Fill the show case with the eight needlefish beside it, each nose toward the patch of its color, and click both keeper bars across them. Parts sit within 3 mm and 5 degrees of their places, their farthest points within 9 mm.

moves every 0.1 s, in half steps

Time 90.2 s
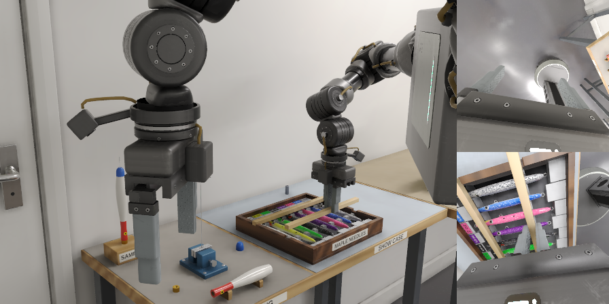C515 R569630567500600501565500424013e602535610 L483565373500600500522500598110e526465337

R500510500
R502506499
hold
hold
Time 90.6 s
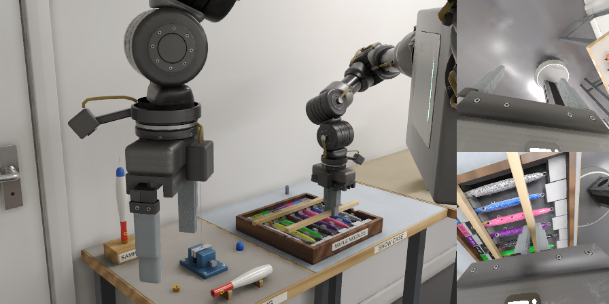C515 R569632567500600500565500424013e602535610 L484565373500600500522500598110e526465337

R498500501
hold
hold
R499508498498500501500
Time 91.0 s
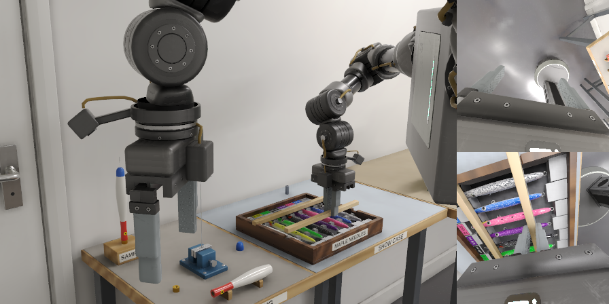C515 R568632567500600500565500424013e602535610 L484565373500600500522500598110e526465337

R497518499
R497520499
R498516501
R500512500
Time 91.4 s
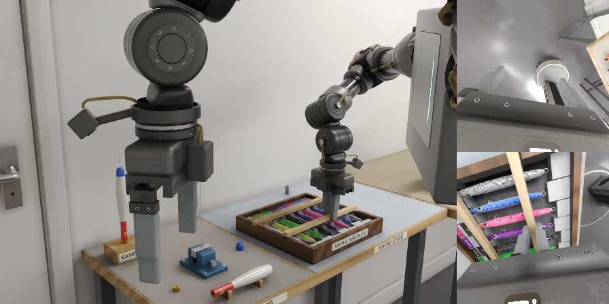C515 R568635567500600500565500424013e602537609 L484565373500600500522500598110e526465337

R500510500
R500514500
R500516500
R500522500
